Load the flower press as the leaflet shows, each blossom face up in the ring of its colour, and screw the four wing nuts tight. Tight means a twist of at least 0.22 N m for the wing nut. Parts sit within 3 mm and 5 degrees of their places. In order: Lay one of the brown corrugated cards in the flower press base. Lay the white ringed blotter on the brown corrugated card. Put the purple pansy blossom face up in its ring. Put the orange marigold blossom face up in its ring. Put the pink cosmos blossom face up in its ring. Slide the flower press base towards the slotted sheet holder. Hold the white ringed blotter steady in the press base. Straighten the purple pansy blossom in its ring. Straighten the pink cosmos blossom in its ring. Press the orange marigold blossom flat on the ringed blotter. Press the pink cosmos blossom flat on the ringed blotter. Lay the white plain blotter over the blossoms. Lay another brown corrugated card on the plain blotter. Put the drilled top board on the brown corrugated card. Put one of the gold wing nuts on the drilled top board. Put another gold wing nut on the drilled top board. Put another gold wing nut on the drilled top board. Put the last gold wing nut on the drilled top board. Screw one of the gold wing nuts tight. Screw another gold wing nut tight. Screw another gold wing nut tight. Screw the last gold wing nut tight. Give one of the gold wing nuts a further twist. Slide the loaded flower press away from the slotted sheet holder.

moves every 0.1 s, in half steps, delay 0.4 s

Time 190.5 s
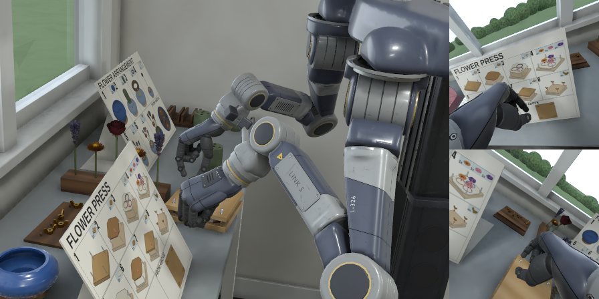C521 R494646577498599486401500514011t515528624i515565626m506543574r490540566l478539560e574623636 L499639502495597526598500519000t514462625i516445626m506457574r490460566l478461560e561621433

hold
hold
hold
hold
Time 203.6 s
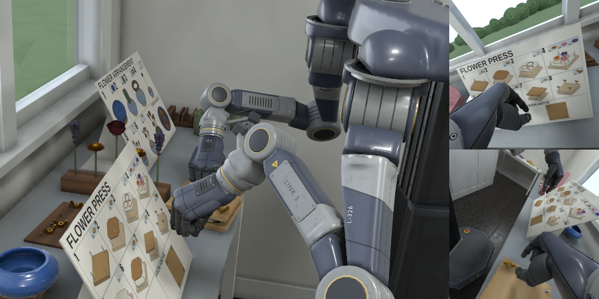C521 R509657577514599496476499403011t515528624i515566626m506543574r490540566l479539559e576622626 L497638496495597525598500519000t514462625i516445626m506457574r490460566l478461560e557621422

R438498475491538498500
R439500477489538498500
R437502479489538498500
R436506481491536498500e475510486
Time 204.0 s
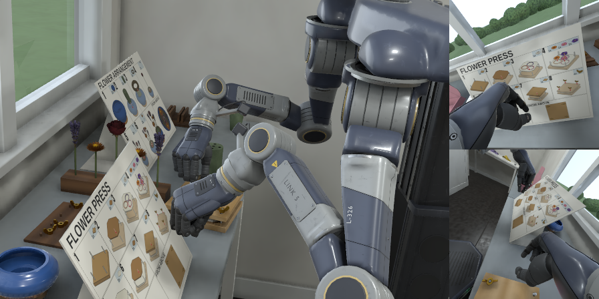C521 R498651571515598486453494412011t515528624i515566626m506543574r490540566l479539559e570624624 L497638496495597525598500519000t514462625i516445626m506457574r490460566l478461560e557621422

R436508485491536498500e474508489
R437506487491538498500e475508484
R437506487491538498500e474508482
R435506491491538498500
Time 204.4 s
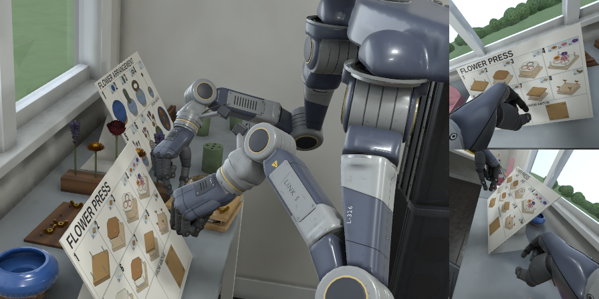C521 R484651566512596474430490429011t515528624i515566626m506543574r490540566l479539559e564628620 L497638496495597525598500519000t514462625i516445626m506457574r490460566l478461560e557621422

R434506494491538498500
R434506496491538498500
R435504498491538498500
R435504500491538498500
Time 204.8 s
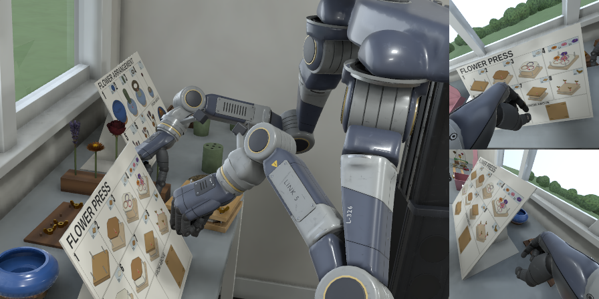C521 R469652562507594465413489451011t515528624i515566626m506543574r490540566l479539559e558629617 L497638496495597525598500519000t514462625i516445626m506457574r490460566l478461560e557621422

R435504502491538498500
R436504506491538498500e462494491
R434504508491538498500
R434508508491538498500
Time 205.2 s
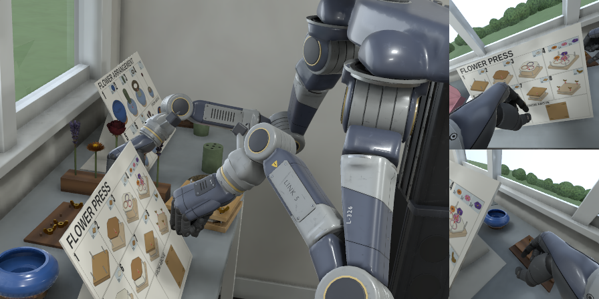C521 R454654560500591458403489478011t515528624i515566626m506543574r490540566l479539559e551630614 L497638496495597525598500519000t514462625i516445626m506457574r490460566l478461560e557621422

R438514505491538498500
R442522505491538498500
R448530503491538498500
R457540500493536497500
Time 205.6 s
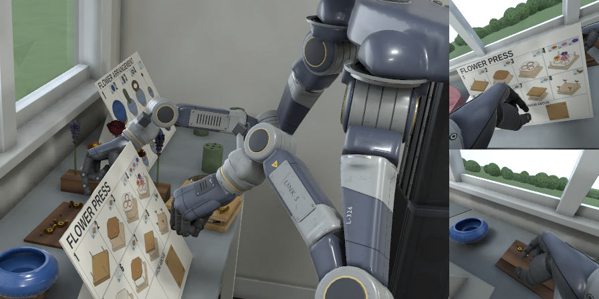C521 R439654561490588453401492507011t515528624i515566626m506543574r490540566l479539559e543629611 L497638495495597525598500519000t514462625i516445626m506457574r490460566l478461560e557621422

R470544493493532497500
R484536493496524499500
R493522497498514500500
R500510500500506500500
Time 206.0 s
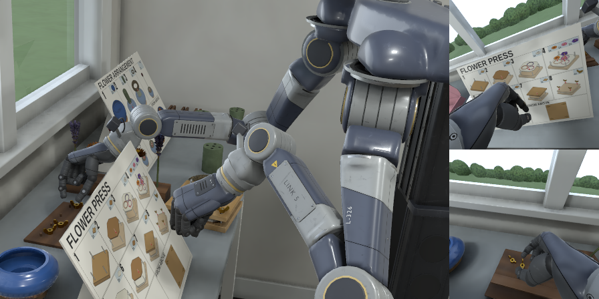C521 R426659561479584451406497534011t515528624i515566626m506543574r490540566l479539559e535628605 L497638495495597525598500519000t514462625i516445626m506457574r490460566l478461560e557621422

R502502500500502500500
hold
hold
R500510498
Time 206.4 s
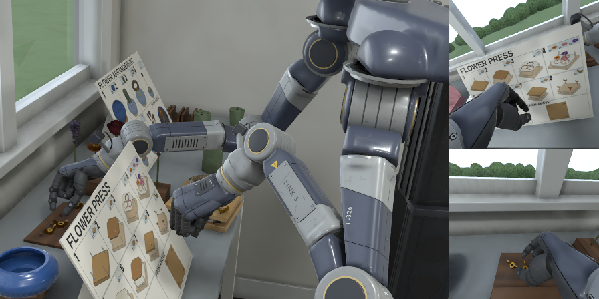C521 R421667560472583452414500550011t515528624i515566626m506543574r490540566l479539559e532629599 L497638495495597525598500519000t514462625i516445626m506457574r490460566l478461560e557621422

R499520494
R496528491e489496496
R496532489e487494496
R496526491
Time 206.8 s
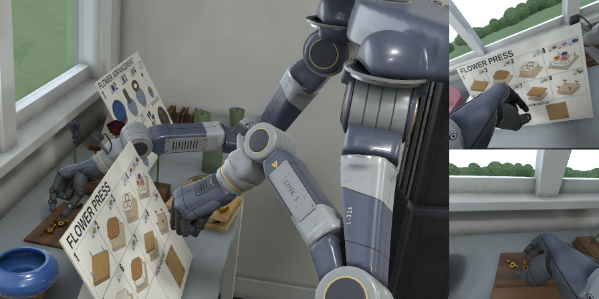C521 R421667560471583452414500551011t515528624i515566626m506543574r490540566l479539559e532629599 L497638495495597525598500519000t514462625i516445626m506457574r490460566l478461560e557621422

R497516494
R500506498
hold
hold
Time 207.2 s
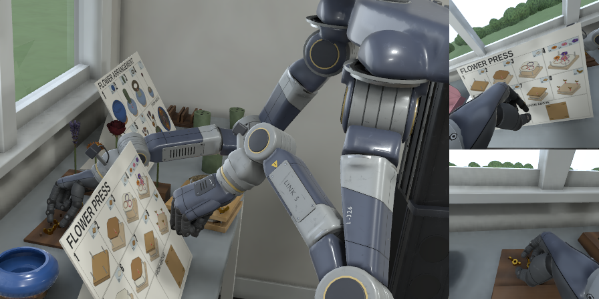C521 R419674558472583452414500551011t515528624i515566626m506543574r490540566l479539559e531629598 L497638495495597525598500519000t514462625i516445626m506457574r490460566l478461560e557621422

R502498500
Rt500504500i500495500
Rt500505500i500494500
Ri501493500
Rt500504500i501493500
Rt500504500i501493500
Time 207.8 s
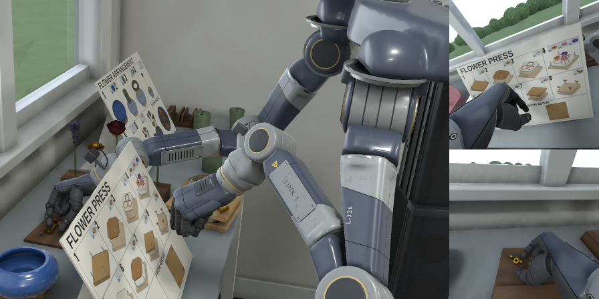C521 R419676557471583452414500551011t515528624i515566626m506543574r490540566l479539559e530629597 L497638495495597525598500519000t514462625i516445626m506457574r490460566l478461560e557621422

Rt500504500i501493499
Rt500504500i501494499
Rt500504500
Rt500502499i500498499
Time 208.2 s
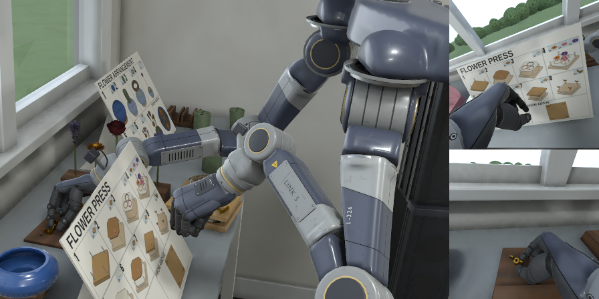C521 R419676557471583452414500551002t515533624i516558626m506543574r490540566l479539559e530629597 L497638495495597525598500519000t514462625i516445626m506457574r490460566l478461560e557621422

Rt500505498i500494498m500500499r500500499l500500499
Rt501509496i502490496m500500497r500500497l500500497
Rt501509497i502490496l501500497
Rt501509497m500500497r500500497
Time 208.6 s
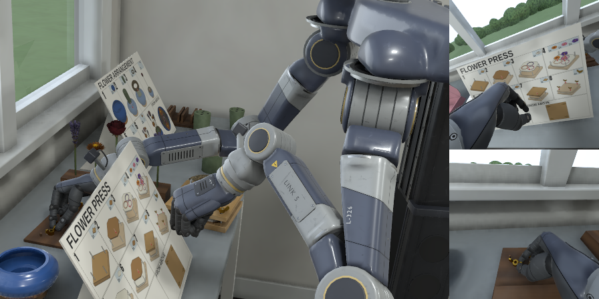C521 R419676557471583452414500551000t515537625i517553626m506543574r490540566l479539559e530629597 L497638495495597525598500519000t514462625i516445626m506457574r490460566l478461560e557621422

Rm500500497r500500497l501501498
R502496502i501491497m500500497l501500498
R502486502m500500497r500500497l500500498
R502476502m500500497l500500498
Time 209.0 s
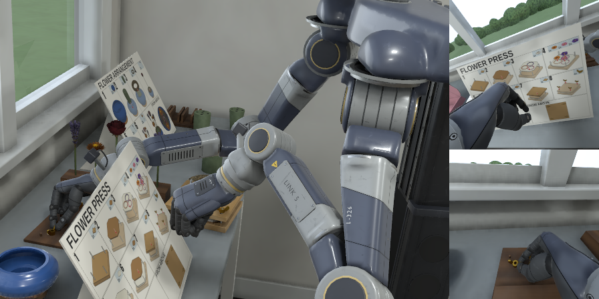C521 R419676557471583452414500551000t515538624i518551625m506543572r490540563l479539557e530629597 L497638495495597525598500519000t514462625i516445626m506457574r490460566l478461560e557621422

R507462503500500498500m500500497r500501497l500500498
R513446506499498494500
R527432513497496486500t502509497m500501497r500501498l500501498
R537430522495494483500
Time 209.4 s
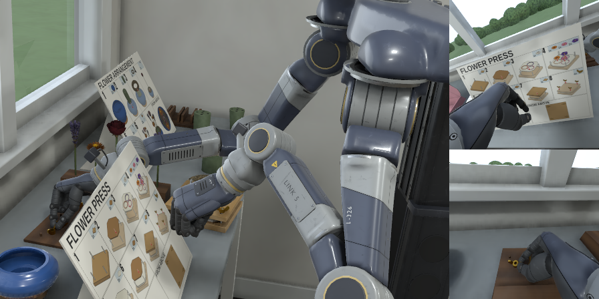C521 R419674557471583452414500551000t515538624i517551625m506543568r490540560l479539554e530629597 L497638495495597525598500519000t514462625i516445626m506457574r490460566l478461560e557621422

R529454515496494489500
Rm500501499r500501499l500501499
hold
hold
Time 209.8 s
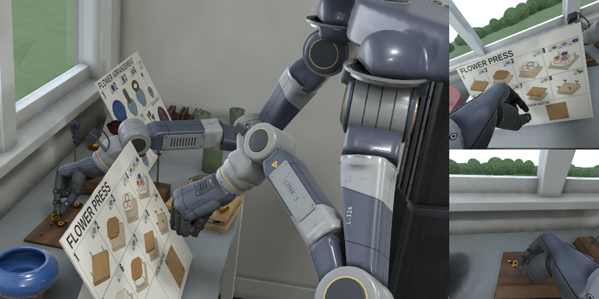C521 R422664559476584451414505550000t515538624i517551625m506544565r490541558l479540552e531628600 L497638495495597525598500519000t514462625i516445626m506457574r490460566l478461560e557621422

R530468517501494496500r499502499e510496521
R561440534503486493500
R577430543503480495500
R579436542504476499500
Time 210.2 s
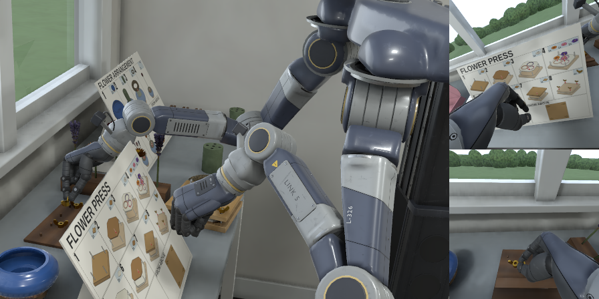C521 R426658561482584449413510548000t515538624i517551625m506545563r490542556l478541551e531627602 L497638496495597525598500519000t514462625i516445626m506457574r490460566l478461560e557621422

R579440544503472506500
R580444546501468508500e553508525
R580446550502468510500e555506522
R583448552504468511500
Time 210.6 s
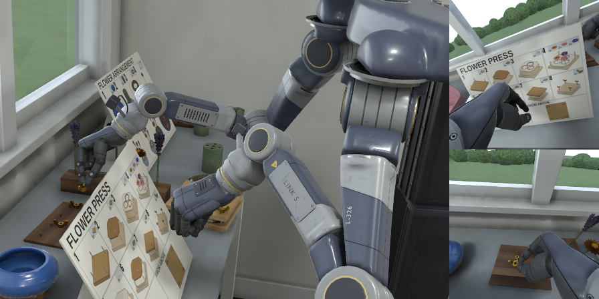C521 R436648567488585449409512541000t515538624i517551625m506545563r490543556l478541551e537628607 L497638496495597525598500519000t514462625i516445626m506457574r490460566l478461560e558621422

R583452554505468515500
R585456554503468516500
R586462558501470518500
R586472559497474519500
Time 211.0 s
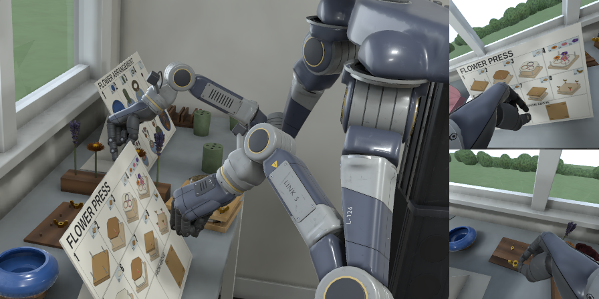C521 R453636577494586449402505521000t515538624i517551625m506545563r489543556l478541551e549630612 L497639495495597525598500519000t514462625i516445626m506457574r490460566l478461560e557621422

R587484563491480520500
R586498568487488517500e548516461
R572520572479496510500
R556540575476498500500e512508475
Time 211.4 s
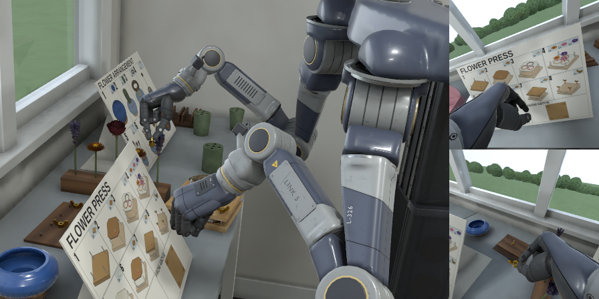C521 R471627589494587451400492499000t515538624i517551625m506545563r489543556l478541551e561633611 L497638496495597525598500519000t514462625i516445626m506457574r490460566l478461560e557621422

R531564572477494488500e496498509
R508580564482490477500e490484545
R492590556483486473500e486474566
R485594550487484472500e479464575
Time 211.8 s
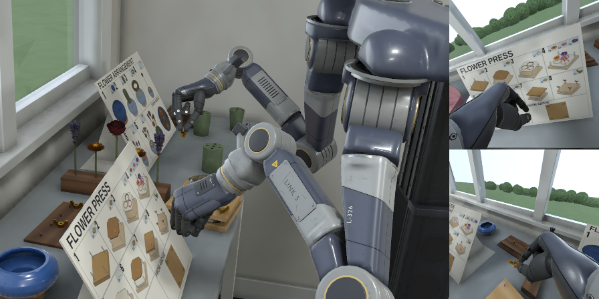C521 R487627603488581442402480491000t515538624i517551625m506545563r489543556l478541551e570636603 L497638496495597525598500519000t514462625i516445626m506457574r490460566l478461560e557621422

R485586539489484476500
R488574533492486479500t503509497
R492550522496492487500
R496526511499496494500
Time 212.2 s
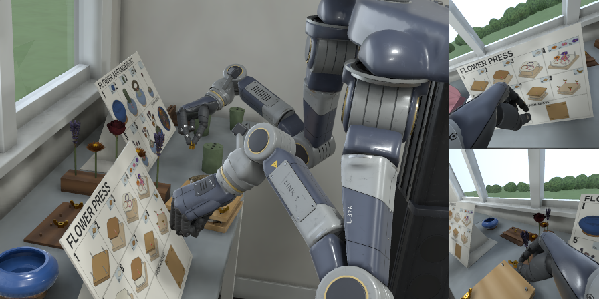C521 R491643617503571430401492487000t515538624i517551625m506545563r489543556l478541551e568633610 L497639496495597525598500519000t514462625i516445626m506457574r490460566l478461560e557621422

R501510504
R502502500500500500500
hold
hold
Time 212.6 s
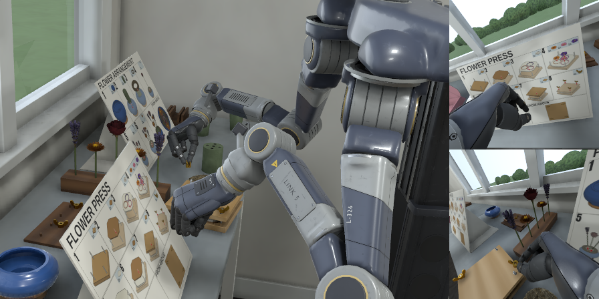C521 R488658624521564426403506477000t516538624i517551625m506545563r489543556l478541551e561626621 L497638496495597525598500519000t514462625i516445626m506457574r490460566l478461560e557621422

R515506491503500495500
R524514485506500491500
R516516485
R502514489
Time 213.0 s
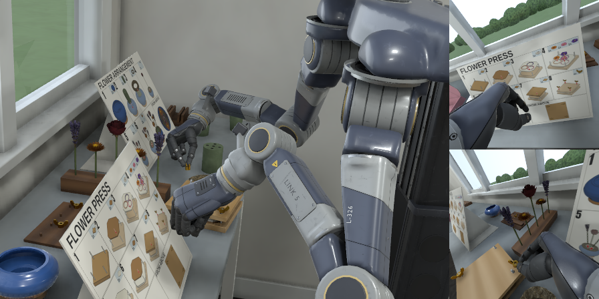C521 R488660625523563426403506476000t516538624i517551625m506545563r489543556l478541551e560626622 L497638496495597525598500519000t514462625i516445626m506457574r490460566l478461560e557621422

R499512492
R499510494
R501508496
R503506495
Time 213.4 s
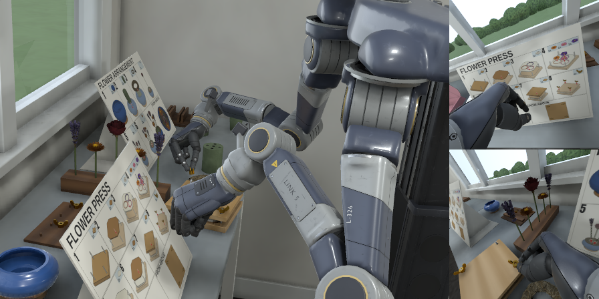C521 R491662623525564428403511476000t516538624i517551625m506545563r489543556l478541551e562628620 L497638496495597525598500519000t514462625i516445626m506457574r490460566l478461560e557621422

R505502493505500503500
R507498493509500506500
R507496493516500511500
R505494493524498518500
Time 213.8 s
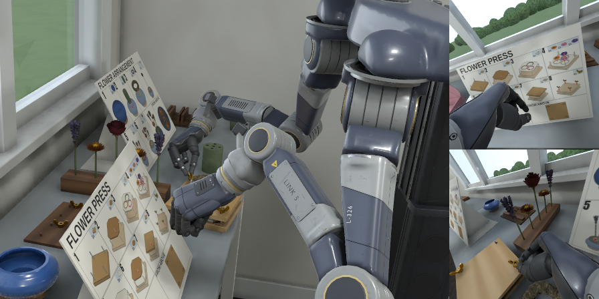C521 R490665622525564428403511476000t516538624i517551625m506545563r489543556l478541551e562628619 L497638496495597525598500519000t514462625i516445626m506457574r490460566l478461560e557621422

R507494493528498519500e529516470
R505496495526500518500
R504498497514500512500
R502500498505500503500
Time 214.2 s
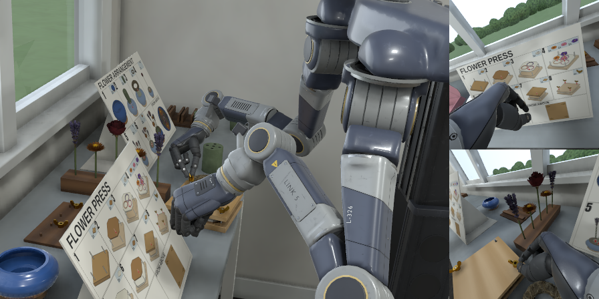C521 R491665621522570432403508477000t516538624i517551625m506545563r489543556l478541551e564630616 L497638496495597525598500519000t514462625i516445626m506457574r490460566l478461560e557621422

hold
R502498500
hold
Rt501504499i501495498
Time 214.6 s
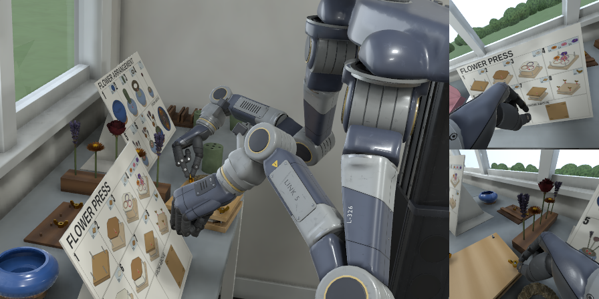C521 R491665620513583445403500477000t516538624i517551625m506545563r489543556l478541551e569633610 L497638496495597525598500519000t514462625i516445626m506457574r490460566l478461560e557621422

Rt500499500i500499500
Rt500498500i500501500
Rt500497500i499502500
Rt500497500i499504500
Rt500492500i499513499m500499503r500499502l500499501
Ri498518498m500499506r501496504l501498505
